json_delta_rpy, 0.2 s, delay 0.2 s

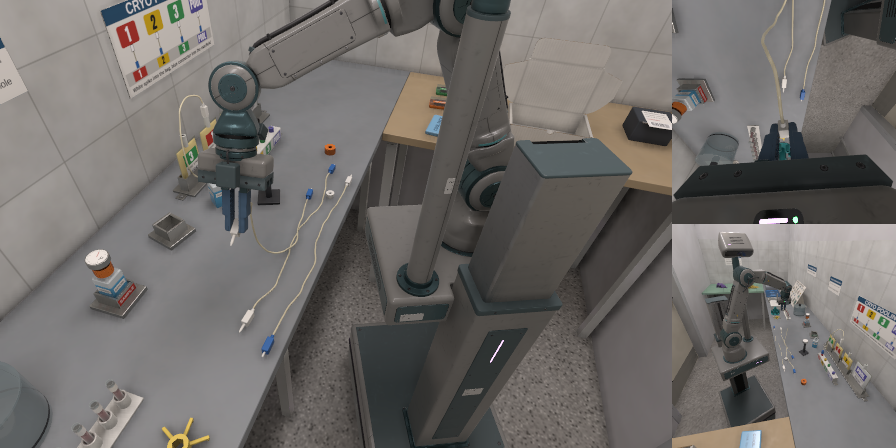R -81 501 237, -34 10 -94, -28 -96 0, 13. Base. Camera -594 397 711, 72 -9 -69, -10 -99 3

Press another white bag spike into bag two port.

{"arm": {"position": {"x": 42.6, "y": -16.8, "z": 15.6}, "rotation": {"roll": -1.5, "pitch": -6.4, "yaw": 2.0}, "grip": 0.00}}
